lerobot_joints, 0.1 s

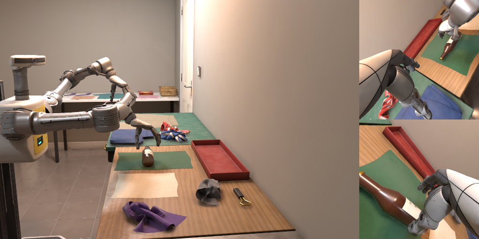R joints 90 31 -69 95 -133 99 -108, 645 2 88, 13 -26 -96, 99 -1 14, 86, tips 10 0 134, 25 102 136, 7 102 136, -11 103 132. L joints 68 102 -33 133 106 -70 31, 490 321 273, 0 0 -100, -89 45 0, 104, tips 9 10 133, 25 -112 135, 7 -113 135, -11 -113 131. Torso joints 554. Base. Camera 622 -1627 571, 11 97 -21, 99 -11 1
{"right_j1.pos": 90.3, "right_j2.pos": 31.4, "right_j3.pos": -68.7, "right_j4.pos": 94.7, "right_j5.pos": -132.7, "right_j6.pos": 99.2, "right_j7.pos": -107.8, "right_grip.pos": 83, "right_thumb_x.pos": 10.3, "right_thumb_y.pos": 0.0, "right_thumb_z.pos": 134.1, "right_index_x.pos": 24.5, "right_index_y.pos": 102.0, "right_index_z.pos": 135.7, "right_middle_x.pos": 6.6, "right_middle_y.pos": 102.3, "right_middle_z.pos": 135.7, "right_ring_x.pos": -11.2, "right_ring_y.pos": 102.9, "right_ring_z.pos": 131.7, "left_j1.pos": 68.1, "left_j2.pos": 101.8, "left_j3.pos": -33.2, "left_j4.pos": 132.9, "left_j5.pos": 105.9, "left_j6.pos": -69.9, "left_j7.pos": 30.8, "left_grip.pos": 100, "left_thumb_x.pos": 8.8, "left_thumb_y.pos": 9.9, "left_thumb_z.pos": 133.1, "left_index_x.pos": 24.9, "left_index_y.pos": -112.4, "left_index_z.pos": 134.9, "left_middle_x.pos": 6.5, "left_middle_y.pos": -112.6, "left_middle_z.pos": 135.3, "left_ring_x.pos": -11.3, "left_ring_y.pos": -113.3, "left_ring_z.pos": 131.3, "t1.pos": 554.1, "forward.pos": 0.0, "left.pos": 0.0, "turn_left.pos": 0.0}

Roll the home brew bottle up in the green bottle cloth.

{"right_j1.pos": 90.1, "right_j2.pos": 31.8, "right_j3.pos": -68.6, "right_j4.pos": 95.2, "right_j5.pos": -132.6, "right_j6.pos": 99.0, "right_j7.pos": -107.7, "right_grip.pos": 83, "right_thumb_x.pos": 10.5, "right_thumb_y.pos": 0.4, "right_thumb_z.pos": 134.1, "right_index_x.pos": 24.5, "right_index_y.pos": 101.6, "right_index_z.pos": 135.6, "right_middle_x.pos": 6.5, "right_middle_y.pos": 102.6, "right_middle_z.pos": 135.6, "right_ring_x.pos": -11.1, "right_ring_y.pos": 102.9, "right_ring_z.pos": 131.6, "left_j1.pos": 68.1, "left_j2.pos": 101.2, "left_j3.pos": -33.4, "left_j4.pos": 133.1, "left_j5.pos": 105.2, "left_j6.pos": -69.9, "left_j7.pos": 31.5, "left_grip.pos": 100, "left_thumb_x.pos": 8.8, "left_thumb_y.pos": 8.9, "left_thumb_z.pos": 133.6, "left_index_x.pos": 24.9, "left_index_y.pos": -111.5, "left_index_z.pos": 135.4, "left_middle_x.pos": 6.5, "left_middle_y.pos": -111.6, "left_middle_z.pos": 135.3, "left_ring_x.pos": -11.3, "left_ring_y.pos": -112.3, "left_ring_z.pos": 131.3, "t1.pos": 554.0, "forward.pos": 0.0, "left.pos": -0.1, "turn_left.pos": 0.0}
